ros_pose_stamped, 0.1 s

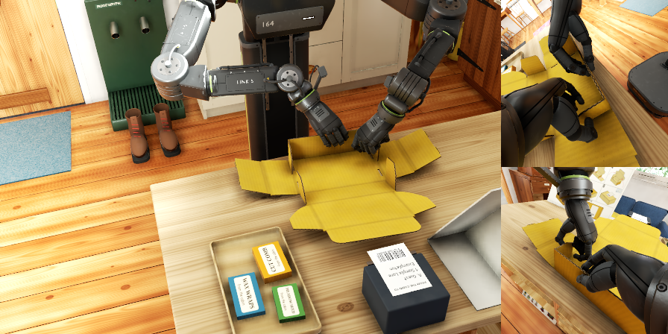R 475 41 53, -13 44 -89, 97 25 -2, 0, tips 15 38 103, 18 49 105, 3 45 105, -10 42 101, -23 44 92. L 518 108 34, -20 22 -95, -7 97 24, 17, tips 13 -18 90, 14 -58 91, 6 -37 57, -8 -34 52, -18 -33 47. Base. Camera 1597 -350 896, -78 11 -62, 19 98 -7
right_pose: {position: {x: 0.4745, y: 0.0405, z: 0.0527}, orientation: {x: -0.596, y: -0.768, z: -0.136, w: 0.191}}
right_gripper: {position: 0.0000}
right_thumb: {thumb_x: 0.0146, thumb_y: 0.0382, thumb_z: 0.1026}
right_index: {index_x: 0.0178, index_y: 0.0489, index_z: 0.1048}
right_middle: {middle_x: 0.0027, middle_y: 0.0454, middle_z: 0.1045}
right_ring: {ring_x: -0.0101, ring_y: 0.0420, ring_z: 0.1014}
right_little: {little_x: -0.0235, little_y: 0.0441, little_z: 0.0917}
left_pose: {position: {x: 0.5179, y: 0.1079, z: 0.0342}, orientation: {x: 0.045, y: -0.987, z: -0.117, w: 0.097}}
left_gripper: {position: 0.0169}
left_thumb: {thumb_x: 0.0135, thumb_y: -0.0177, thumb_z: 0.0905}
left_index: {index_x: 0.0142, index_y: -0.0577, index_z: 0.0910}
left_middle: {middle_x: 0.0057, middle_y: -0.0369, middle_z: 0.0572}
left_ring: {ring_x: -0.0083, ring_y: -0.0337, ring_z: 0.0517}
left_little: {little_x: -0.0184, little_y: -0.0334, little_z: 0.0467}
base: {forward: 0.0000, left: 0.0000, turn_left: 0.000}

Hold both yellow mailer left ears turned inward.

right_pose: {position: {x: 0.4744, y: 0.0403, z: 0.0492}, orientation: {x: -0.597, y: -0.767, z: -0.133, w: 0.192}}
right_thumb: {thumb_x: 0.0172, thumb_y: 0.0704, thumb_z: 0.0802}
right_index: {index_x: 0.0165, index_y: 0.0289, index_z: 0.0950}
right_middle: {middle_x: 0.0040, middle_y: 0.0346, middle_z: 0.0990}
right_ring: {ring_x: -0.0098, ring_y: 0.0389, ring_z: 0.1002}
right_little: {little_x: -0.0233, little_y: 0.0444, little_z: 0.0917}
left_pose: {position: {x: 0.5179, y: 0.1078, z: 0.0338}, orientation: {x: 0.044, y: -0.987, z: -0.117, w: 0.097}}
left_gripper: {position: 0.0152}
left_thumb: {thumb_x: 0.0141, thumb_y: -0.0193, thumb_z: 0.0905}
left_index: {index_x: 0.0139, index_y: -0.0584, index_z: 0.0909}
left_middle: {middle_x: 0.0047, middle_y: -0.0368, middle_z: 0.0617}
left_ring: {ring_x: -0.0083, ring_y: -0.0338, ring_z: 0.0536}
left_little: {little_x: -0.0183, little_y: -0.0336, little_z: 0.0478}
base: {forward: 0.0001, left: 0.0000, turn_left: 0.000}
